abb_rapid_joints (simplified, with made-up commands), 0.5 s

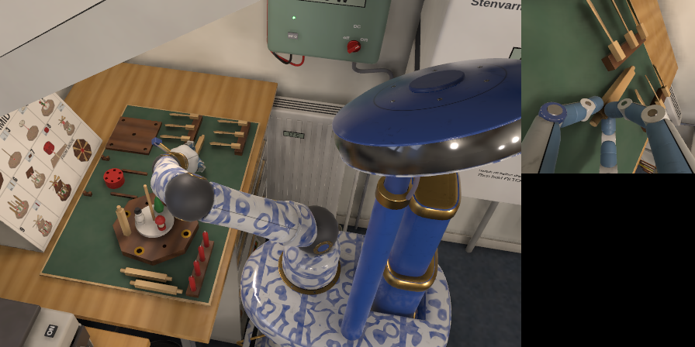R joints -30 50 -59 117 -20 20 157, 451 -300 848, 0 -75 -66, -87 -33 38, 7, tips 0 -15 146, 4 2 141, -13 8 146. Torso joints 447. Base. Camera 52 721 2062, 12 -63 -77, -98 -19 0
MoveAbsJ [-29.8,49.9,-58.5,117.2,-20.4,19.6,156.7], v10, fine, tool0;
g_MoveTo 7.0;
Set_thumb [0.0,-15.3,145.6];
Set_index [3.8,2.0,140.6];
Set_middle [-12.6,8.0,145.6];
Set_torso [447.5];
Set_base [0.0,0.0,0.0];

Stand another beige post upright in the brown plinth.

MoveAbsJ [-24.4,34.8,-54.6,113.5,-15.3,29.6,142.5], v150, fine, tool0;
g_MoveTo 0.0;
Set_thumb [0.0,-3.5,139.8];
Set_index [1.9,0.0,139.6];
Set_middle [-2.4,-5.7,137.6];
Set_base [0.2,-0.2,0.0];
